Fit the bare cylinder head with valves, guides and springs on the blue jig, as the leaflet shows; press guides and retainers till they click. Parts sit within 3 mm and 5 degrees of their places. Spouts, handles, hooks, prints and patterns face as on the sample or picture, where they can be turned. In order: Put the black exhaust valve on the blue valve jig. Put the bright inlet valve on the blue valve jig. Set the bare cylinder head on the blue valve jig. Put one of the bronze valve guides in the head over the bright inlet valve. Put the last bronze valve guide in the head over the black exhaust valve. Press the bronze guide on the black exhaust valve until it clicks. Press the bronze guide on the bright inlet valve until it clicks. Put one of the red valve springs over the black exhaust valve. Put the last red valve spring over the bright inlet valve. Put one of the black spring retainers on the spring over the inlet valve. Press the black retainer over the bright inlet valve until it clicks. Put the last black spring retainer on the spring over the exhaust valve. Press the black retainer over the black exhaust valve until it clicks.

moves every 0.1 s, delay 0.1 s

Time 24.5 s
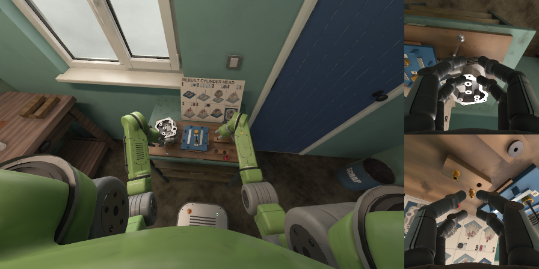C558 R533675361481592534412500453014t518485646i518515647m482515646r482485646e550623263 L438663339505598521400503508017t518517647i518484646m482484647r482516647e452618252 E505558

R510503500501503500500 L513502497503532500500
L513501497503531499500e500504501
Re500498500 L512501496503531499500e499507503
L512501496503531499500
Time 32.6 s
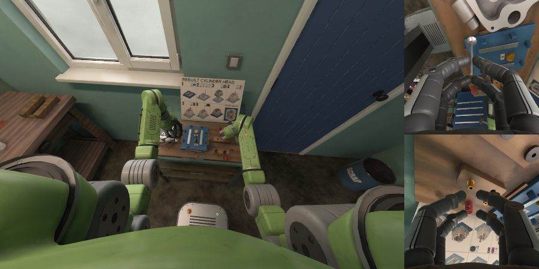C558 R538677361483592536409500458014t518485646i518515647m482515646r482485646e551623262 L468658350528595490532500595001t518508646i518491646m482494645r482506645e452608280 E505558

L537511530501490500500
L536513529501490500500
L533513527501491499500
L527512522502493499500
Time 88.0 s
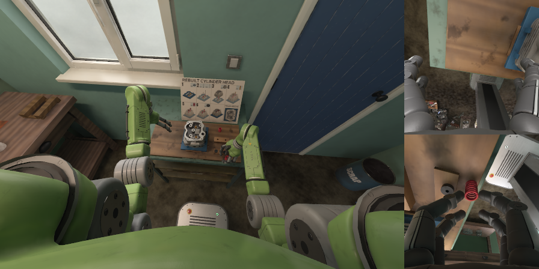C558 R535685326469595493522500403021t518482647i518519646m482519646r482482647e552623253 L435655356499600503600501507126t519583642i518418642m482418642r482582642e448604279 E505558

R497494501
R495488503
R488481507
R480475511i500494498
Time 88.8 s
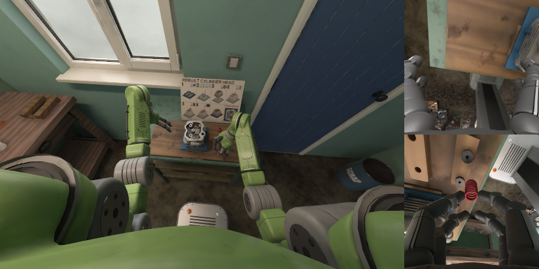C558 R522671334470595493523500403018t518483646i518517646m482512644r482489645e549619261 L435655356499600503600501507126t519583642i518418642m482418642r482582642e448605279 E505558

R465474520
R464475520
R463478521
R463482521
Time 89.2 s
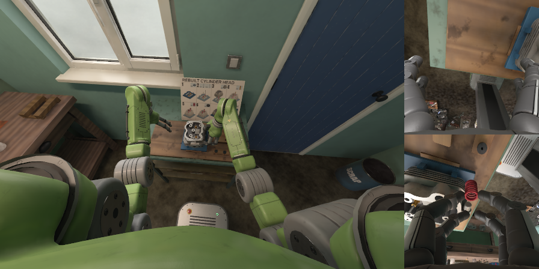C558 R506660343470595493523500403018t518483646i518517646m482512644r482489645e543614273 L435655356499600503600501507126t519583642i518418642m482418642r482582642e448605278 E505558

R466487519
R471492516
R480496511
R489498506
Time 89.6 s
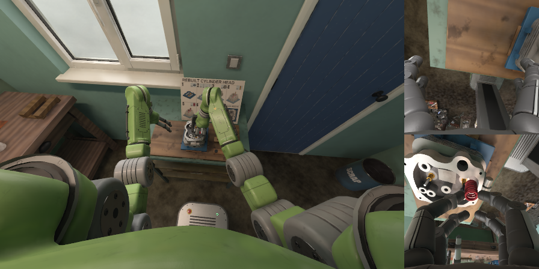C558 R491655352470595493523500403018t518483646i518517646m482512644r482489645e535608284 L435655356499600503600501507126t519583642i518418642m482418642r482582642e448604278 E505558

R495499502
hold
hold
hold
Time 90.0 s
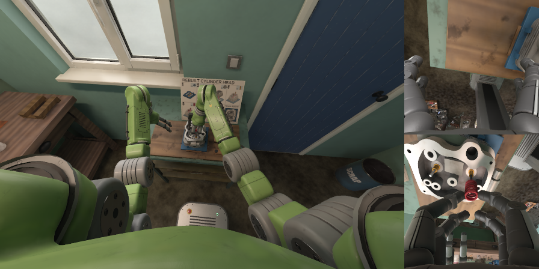C558 R488654354470595493523500403018t518483646i518517646m482512644r482489645e533607286 L435655356499600503600501507126t519583642i518418642m482418642r482582642e448605278 E505558

hold
hold
R502499499
hold
R502500498
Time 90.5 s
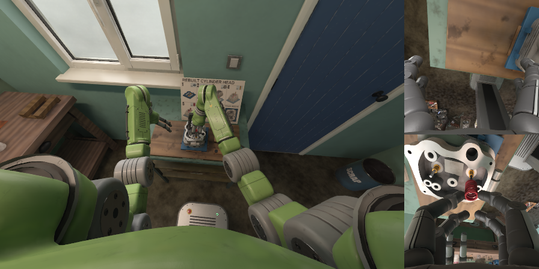C558 R488654354470595493523500403018t518483646i518517646m482512644r482489645e534607286 L435655356499600503600501507126t519583642i518418642m482418642r482582642e448604278 E505558

hold
R501499499
hold
R500503499
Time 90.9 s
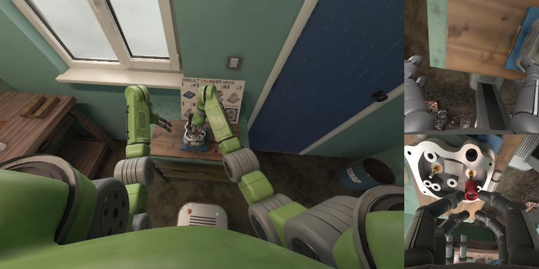C558 R488654354470595493523500403018t518483646i518517646m482512644r482489645e534607286 L435655356499600503600501507126t519583642i518418642m482418642r482582642e448604278 E505558

R500510499
R500517499
R500521499
R501520499500500500500
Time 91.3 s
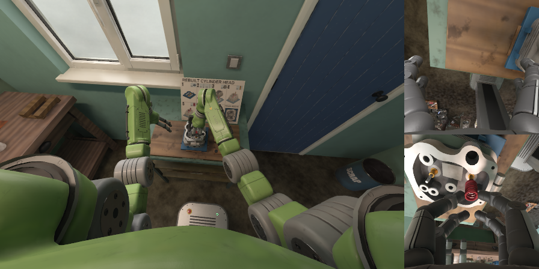C558 R488660354470595493523500403018t518483646i518517646m482512644r482489645e534609286 L435655356499600503600501507126t519583642i518418641m482418642r482582642e448605278 E505558

R501514499
R501507499
hold
R501500499
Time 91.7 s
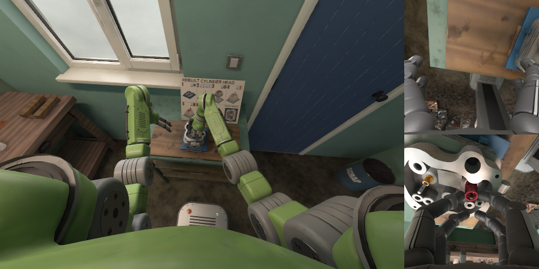C558 R488666354470595493523500403018t518483646i518517646m482512644r482489645e534611286 L435655356499600503600501507126t519583642i518418642m482418642r482582642e448604278 E505558

R501499499
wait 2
Rt500503500i500495499r500501500
R501500499t500501500i500498500
Rt500499500i500501500m500501500r500499500
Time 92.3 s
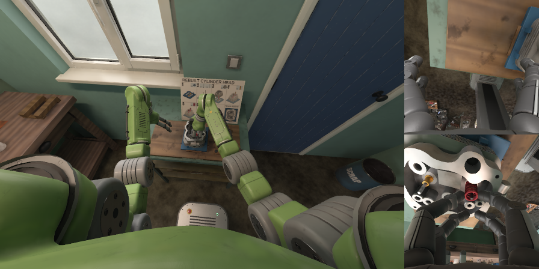C558 R488666354470595493523500403018t518483646i518517646m482512644r482489645e534611286 L435655356499600503600501507126t519583642i518418641m482418642r482582642e448604278 E505558

Rt500499499i500501500m500502500r500498500
Rt500498499i500502499m500503500r500497500
Rt500498500i500502500m500503500r500497500
hold
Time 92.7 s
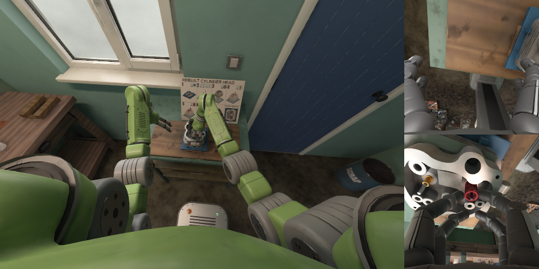C558 R488666354470595493523500403021t518481646i518518646m482513644r482488645e534611286 L435655356499600503600501507126t519583642i518418641m482418642r482582642e448604278 E505558

Rm500504501r500495501
Ri500501500m500505501r500494501
Rt500499500i500501500m500505501
R501497499m500504501r500496501
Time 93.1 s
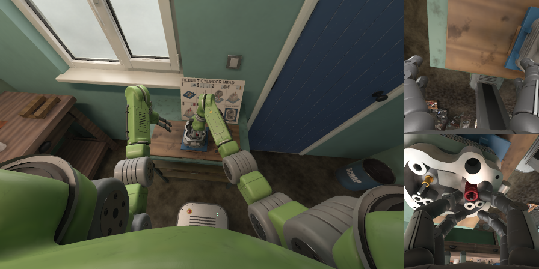C558 R488666354470595493523500403024t518480646i518520646m482518645r482482645e534611286 L435655356499600503600501507126t519583642i518418641m482418642r482582642e448604278 E505558

R504491501500503500500i500501500m500502501
R509486504500508500500
R517490510500516500500
R525496515500522500500
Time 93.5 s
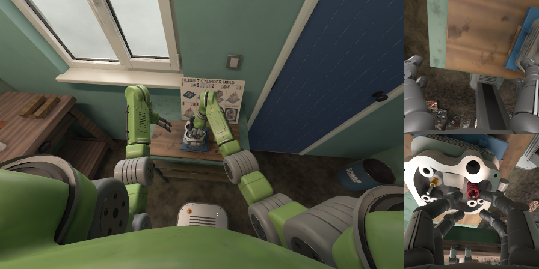C558 R490662356470595496514500401026t518479646i518521646m482521646r482480646e535611286 L435655356499600503600501507126t519583642i518418642m482418642r482582642e448604278 E505558

R529500517500526500500
R529501518500527500500
R529502518500527500500
R530504518500527500500
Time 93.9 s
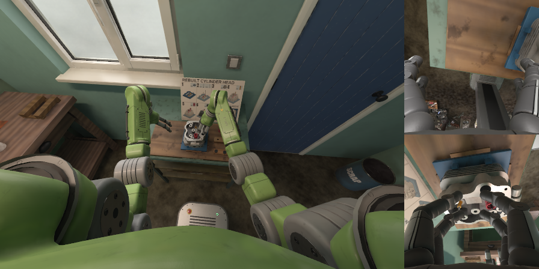C558 R502662365470595507475500403026t518479646i518521646m482521646r482480646e539613285 L435655356499600503600501507126t519583642i518418642m482418642r482582642e448604278 E505558

R530509518501528500500
R530514518501528499500
R531520517500527499500
R531524517500527500500
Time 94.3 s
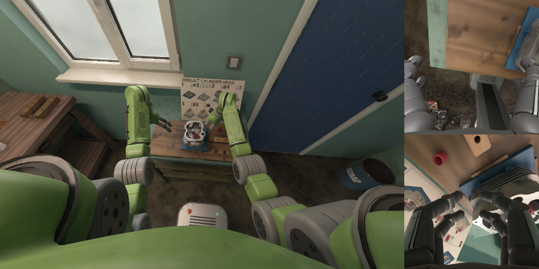C558 R514666372475595518441500419026t518479646i518521646m482521646r482480646e543616285 L435655356499600503600501507126t519583642i518418641m482418642r482582642e448605278 E505558

R529525516501526500500
R527523515501524500500
R520517511501519500500
R513511507501512500500
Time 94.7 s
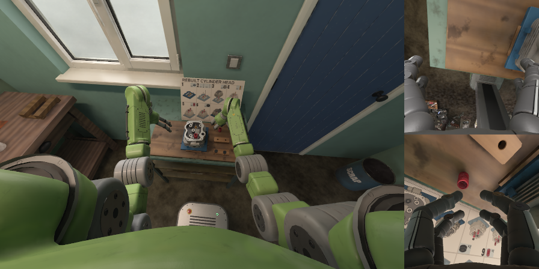C558 R528678381484595526413499450026t518479646i518521646m482521646r482480646e546619287 L435655356499600503600501507126t519583642i518418641m482418642r482582642e448604278 E505558

R507505502500506499500
hold
hold
hold
